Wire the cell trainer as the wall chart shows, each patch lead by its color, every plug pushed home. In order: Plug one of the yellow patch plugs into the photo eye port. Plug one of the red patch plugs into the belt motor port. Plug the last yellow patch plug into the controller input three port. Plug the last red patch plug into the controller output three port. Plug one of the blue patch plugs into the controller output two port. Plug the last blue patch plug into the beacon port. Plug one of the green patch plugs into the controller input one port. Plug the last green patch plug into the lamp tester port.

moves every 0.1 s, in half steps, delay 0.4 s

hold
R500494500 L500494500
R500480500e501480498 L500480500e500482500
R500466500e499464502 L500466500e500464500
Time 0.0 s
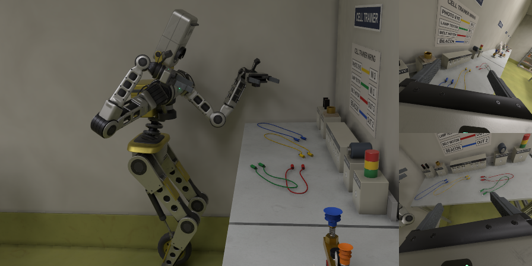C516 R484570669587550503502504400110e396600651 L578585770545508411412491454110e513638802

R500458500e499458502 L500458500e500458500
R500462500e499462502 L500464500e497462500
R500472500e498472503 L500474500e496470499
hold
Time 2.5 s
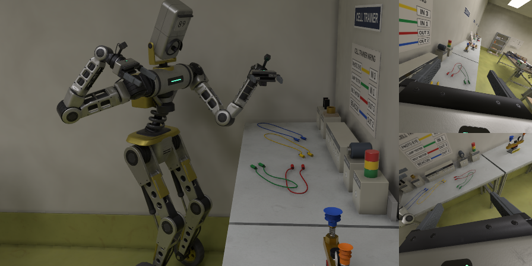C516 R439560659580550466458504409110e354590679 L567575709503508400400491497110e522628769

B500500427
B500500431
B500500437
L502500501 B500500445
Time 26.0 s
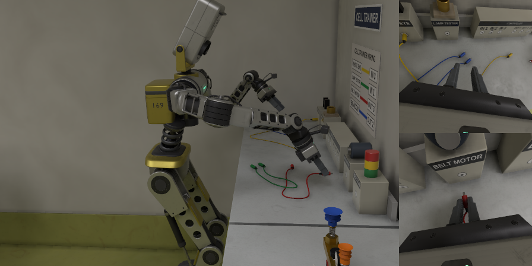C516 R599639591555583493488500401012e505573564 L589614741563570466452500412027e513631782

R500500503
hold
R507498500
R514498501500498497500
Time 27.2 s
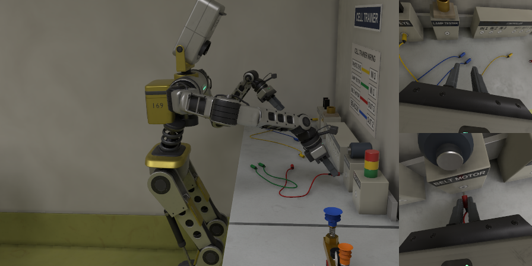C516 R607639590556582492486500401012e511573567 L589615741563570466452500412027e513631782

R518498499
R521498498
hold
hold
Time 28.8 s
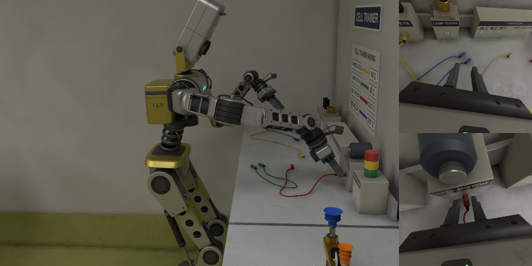C516 R610639589556582491485500401028e515574569 L589614741563570466452500412027e513631782

R456444509500492497500 L507526413505530506500e536502472
R435446517500486493500 L507530400505534506500e542500467
R419456522500480490500 L506532395505536506500e545500459
R410464528500478487500 L505534392505538506500e546500452
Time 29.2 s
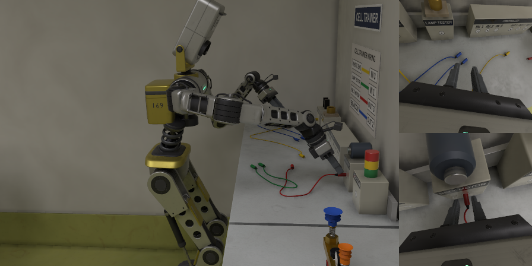C516 R609635589556582492486500401028e513573568 L590616736559571462447500415027e514631781

R407466531501476486500 L507534393506538505500e544498448
R409466529501476486500 L506532395506536505500e543496445
R410468528502476487500 L506532398506534505500e543492442
R424474526503478490500 L506534405506532505500e537492443
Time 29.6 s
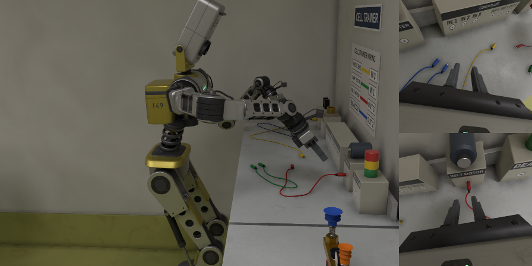C516 R594624593562579498497500400028e500569562 L591623714544576452427500432027e523631773

R446482520502484494500 L506536415506530502500e529492447
R469488512501490496500 L505534429504524501500e521494455
L504528448502518501500
R497500500 L503518470502510501500
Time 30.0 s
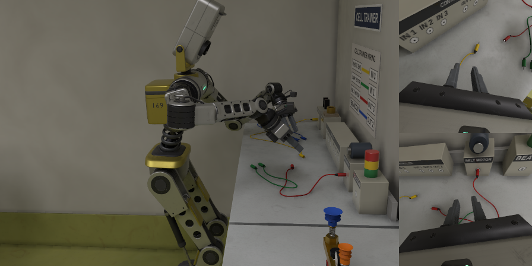C516 R574616600569571510514500401028e477571557 L592630692528580446411500454027e533630761

L501508488
hold
L500500500
R500500500
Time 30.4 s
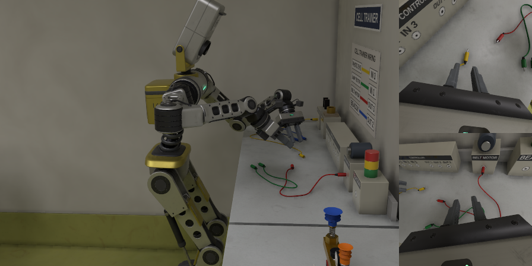C516 R569614602571569515520500402028e468573557 L593637678517582445405500469027e538628752

L503508492500502500500
L507518480
L511530471500504500500
L513538465
L510540470498502499500
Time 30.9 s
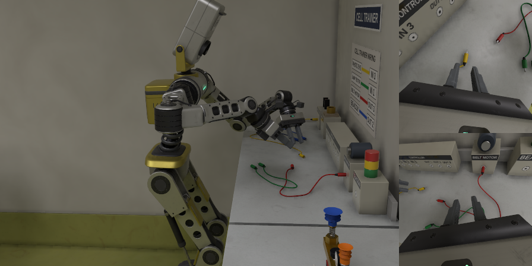C516 R569614602570570515520500402028e468573557 L593638677517582445405500469027e539628751

L505534479
L504524491
L501510496
hold
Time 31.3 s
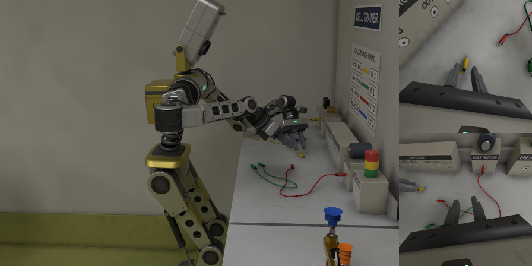C516 R569614602570570515520500402028e468573557 L596644671516582445404500472027e539628747

hold
hold
L500500500500500500472
hold
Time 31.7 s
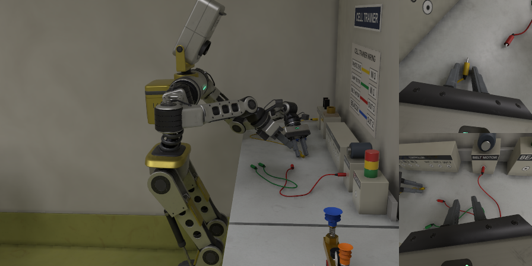C516 R569614602570570515520500402028e468573557 L597649668516582444404500472027e538629745

hold
hold
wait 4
L500486500
L500464500e510492493
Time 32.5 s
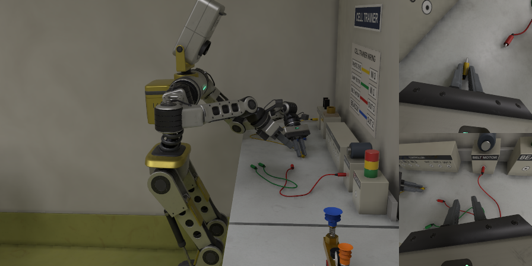C516 R569614602570570515520500402028e468573557 L596649668516582444404500472012e538629745

L503448502500494500500e514488491
L509446504500484500500e513488492
L514458508500474500500e508492493
L517482510500466500500e499502494
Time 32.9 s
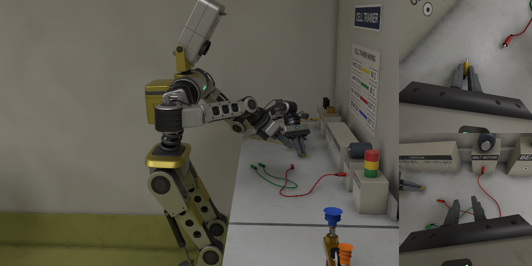C516 R569614602570570515520500402028e468573557 L596647668516582445404500472011e539629745

L519498511500462500500e492508494
L519502511500462500500
L519500511500462500500
L516500512500464500500e502498501
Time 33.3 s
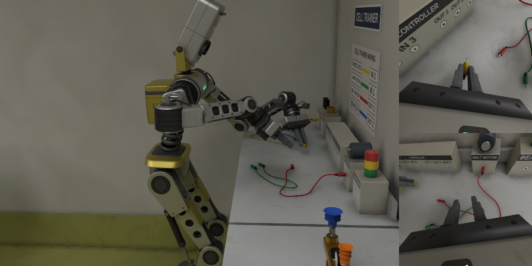C516 R569614602570570515520500402028e468573557 L598637670524582447409500459011e541627743

L516502512501464498500e512488514
L519502514501462498500e520482520
L518502513500462500500e521478518
L518500513500464500500e522474514
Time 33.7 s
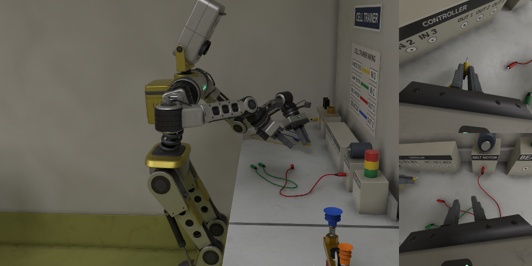C516 R569614602570570515520500402028e468573557 L603637672537582456424499435011e539628742

L516500515500464500500e523472509
L516502515499462502500e525472506
L519504511499462502500e524472501
L522506507500464500500e522472491
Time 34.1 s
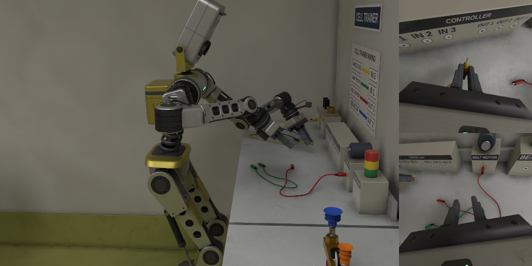C516 R569614602570570515520500402028e468574557 L606637675549582469446500416011e543625745

L522506504500470500500e516478485
L516506502500478500500e512484487
L510504503500488500500e509490492
L504502501500496500500e504494498
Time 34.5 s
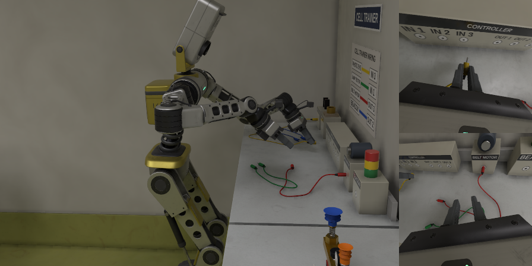C516 R569614602570570515520500402028e468574557 L610638678555582483471500404011e548619747

hold
hold
hold
L507500498501500498500
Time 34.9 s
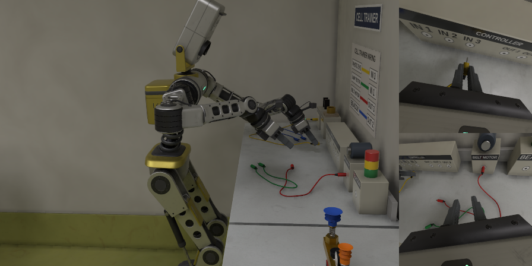C516 R569614602570570515520500402028e468574557 L614639678557582491485500401011e551615744

L515500496e510486497
L522500494e512480497
L525500496e512480497
L525500496498500499500e511482496
L522498497e511482496
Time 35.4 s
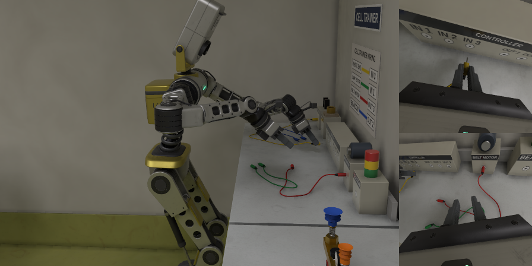C516 R569614602570570515520500402028e468574557 L615639678557581491485500401011e551615744

L520498497e511482496
L520500497e511482496
L520500497e509484494
L518498496e508484496
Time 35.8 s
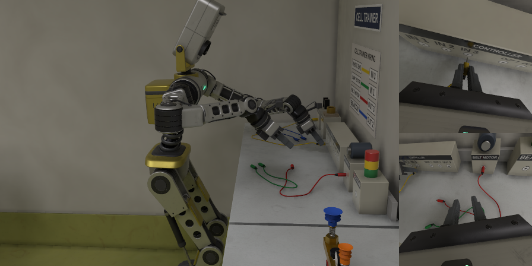C516 R569614602570570515520500402028e468574557 L620639677558581491485500401011e554611743

L518498496e508484496
L521500495e508484496
hold
hold
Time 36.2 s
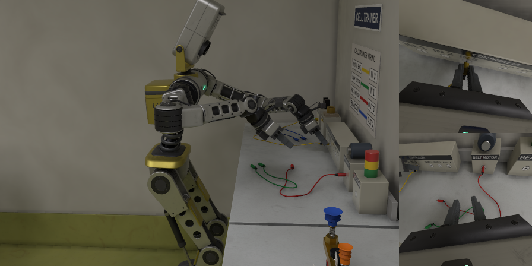C516 R568614602570570515520500402028e468574557 L623639676557582492485500401011e556607742

L504498498
L497498500
L496498499
L496498499
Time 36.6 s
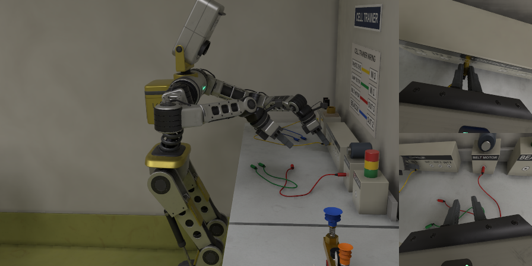C516 R568614602570569515520500402028e468574557 L625639676557582492485500401011e557604742

hold
hold
L496498499500500500516
hold
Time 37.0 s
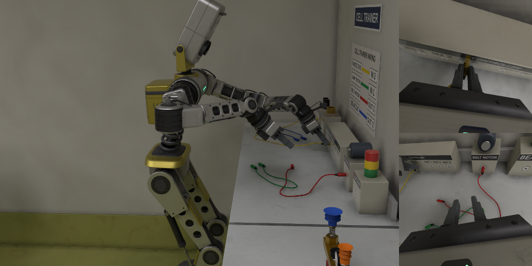C516 R569614602570570515520500402028e468574556 L625639676558581491485500401011e557605743

hold
hold
R502504504500496500500 L496492502
R504508511499488502500 L490472503
R506514519499480504500 L483454513500502500500
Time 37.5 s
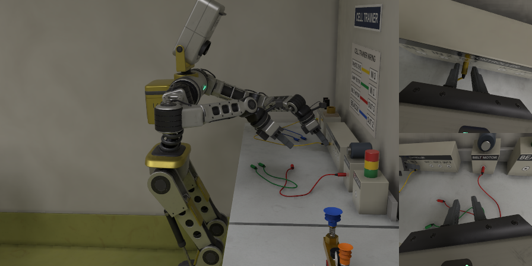C516 R568614602570570515520500402028e468574557 L624639676558581491485500401027e557605743

R507520528499472504500 L472446531501504498500
R509522532498466506500 L464452553500506497500
R511522533498464506500 L459466572498510496500
R511524533496464505500 L458480583499514494500
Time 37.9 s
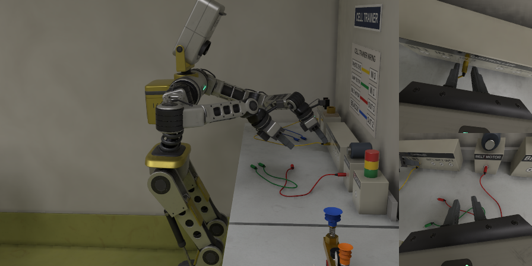C516 R569616603569570519526500404028e469573556 L622635677558581491485500401027e557604744

R509524532496464505500 L457482588498514493500
R510524530496464505500 L457482588498514493500
R510524530496464505500 L457482588499514494500
R507524530495464504500 L457482588499514494500
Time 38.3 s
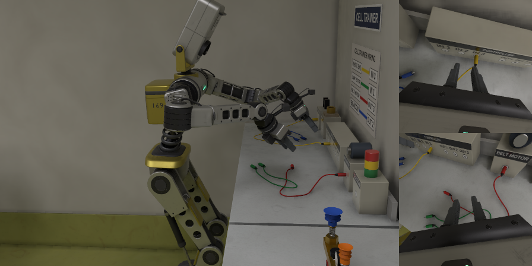C516 R571621610559573534549500413028e475572556 L615626689560579487479500402027e556603757

R507524530495464504500 L457482588498514493500
R509524529495466504500 L457482588498514493500
R509524529495466504500e553496516 L457482588498514496500
R507524528493464502500 L458482583498514496500
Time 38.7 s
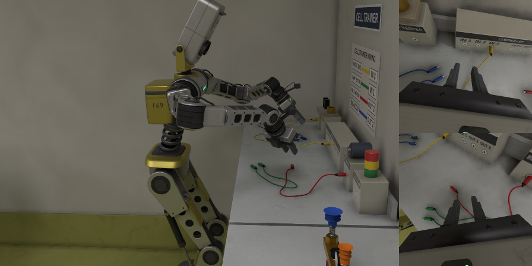C516 R573626617545577546571501430028e485572557 L605622708562576480469500405027e546602780

R508524526493464502500 L461482580496512495500
R508524526494466501500 L466484569496510495500
R508522526494466501500 L476488549498508496500
R507520520496472502500 L486494529
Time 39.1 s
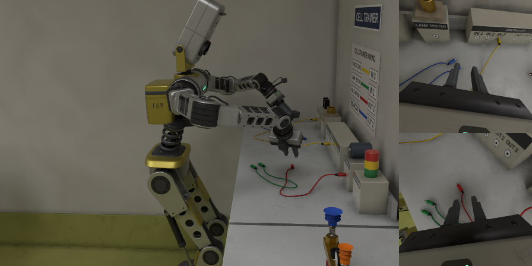C516 R575631623530580553587500451028e495572560 L596617727563572472459500409027e528593801

R506514515496480502500
R503508510497488500500
L500500500
R500502500
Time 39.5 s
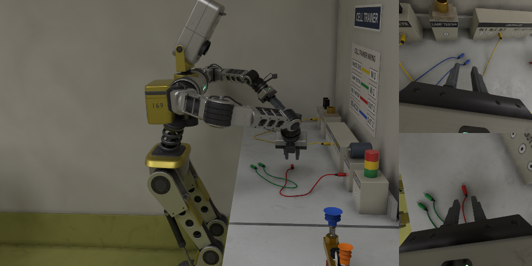C516 R577636629514582555597500475028e506573564 L589614740564569466453500412027e508577813

hold
hold
hold
R502512511
R504526525500498500500
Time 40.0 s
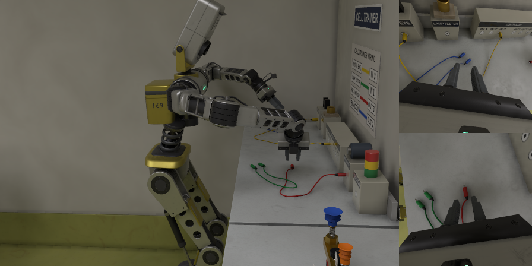C516 R577638630510583555598500482028e511574567 L589614741563570466453500412027e506575813

R506536532
R506540532
R505536524
R504528515
R502516507
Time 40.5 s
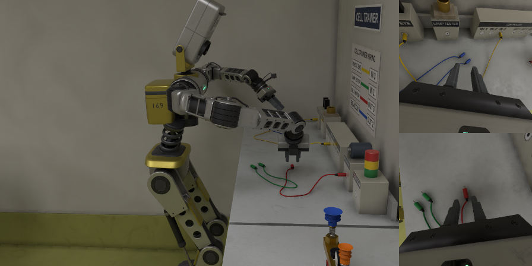C516 R578641633510583555598500483028e512575568 L589614741563570466453500412027e506575813

hold
hold
hold
R500500500500500500472
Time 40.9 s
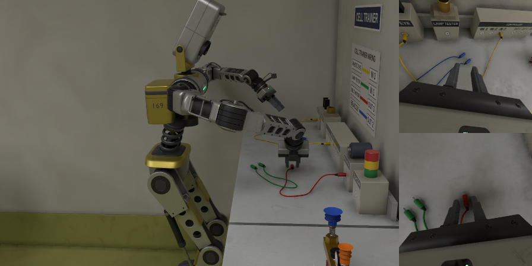C516 R579648638509583555599500483028e516579571 L589614741563570466453500412027e506575813

hold
hold
hold
R500486500
R500464500
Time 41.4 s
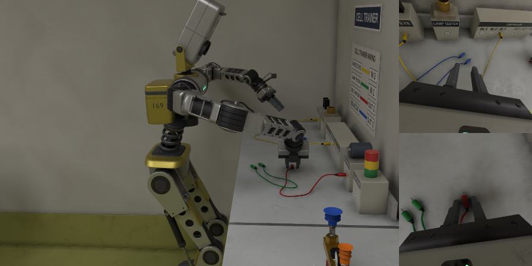C516 R579649638509583555599500483017e517579571 L589614741563570466453500412027e506575813

R503448500500506500500e493468492
R508446499500516500500
R516458499500526500500
R520478497500532500500
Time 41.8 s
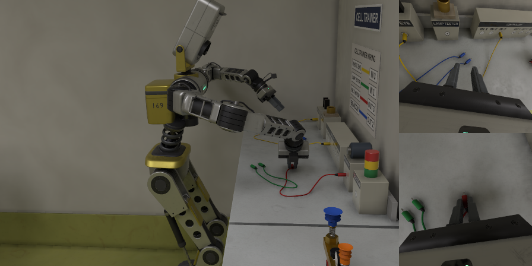C516 R579648638509583555599500483012e517579571 L589614741563570466453500412027e506575813

R521494495500536500500
R522500497500538500500
R522500497501538498500
R521500495500538500500
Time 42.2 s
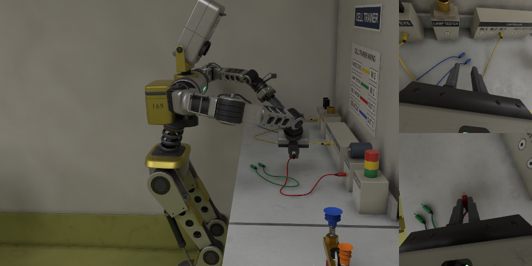C516 R581637638516583554596500472012e515573569 L589614741563570466453500412027e506576813

R522500494500538500500
R521500495500536500500
R521500495500536500500
R521500495500538500500
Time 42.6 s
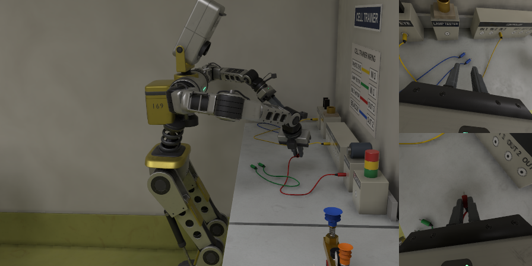C516 R586637637530583547585500447012e514570569 L589614741563570466453500412027e506575813

R519500494500538500500
R520500493500538500500e518488516
R520500493500538500500
R519500494500538500500
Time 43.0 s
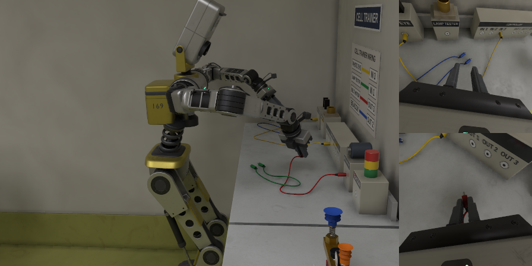C516 R590637636542583537567500426012e516566571 L589614741563570466453500412027e506575813

R518500493500538500500
R518500493500538500500
R520502493500538500500
R523504492500538500500
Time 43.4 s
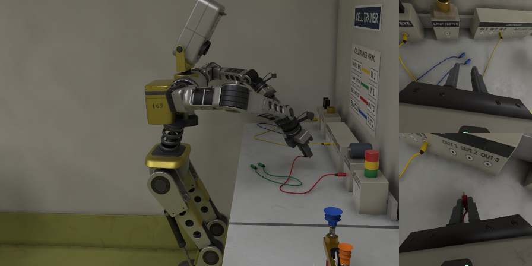C516 R595637635551583524544499410012e520564574 L589614741563570466453500412027e506575813

R526504492500536500500
R527508490500536500500e529502531
R526510492500530500500
R521508495500522500500
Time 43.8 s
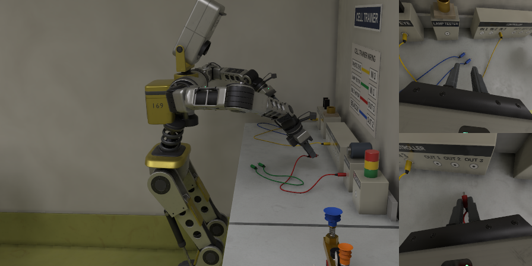C516 R599637633555583509517499401012e524566577 L589614741563570466453500412027e506575813

R512506497500512500500
hold
R500500500500502500500
hold
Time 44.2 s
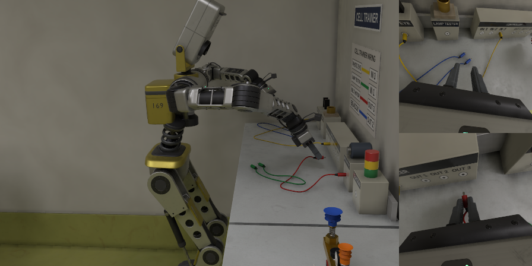C516 R605638632556583494491499400012e530567584 L589614741563570466453500412027e506575813

hold
hold
R508500499
R517500497501500498500
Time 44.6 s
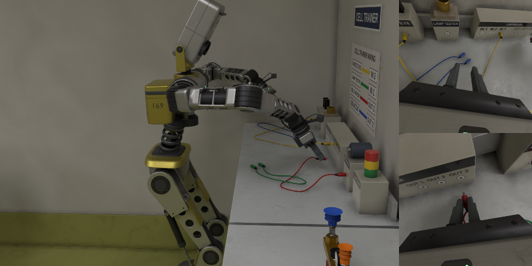C516 R606639631555583491485499401012e531567585 L589614741563570466453500412027e506575813

R522500497
R525500496
R524500498
R522500497
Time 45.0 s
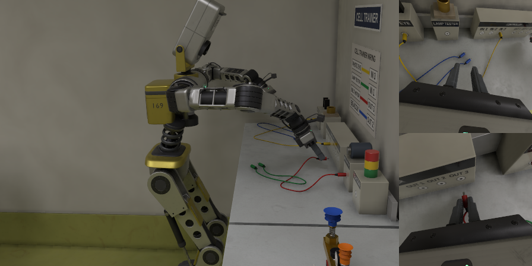C516 R607639631555583491485500401012e532567586 L589614741563570466453500412027e506575813

R522500497
R520500497
R517500497
R516500499
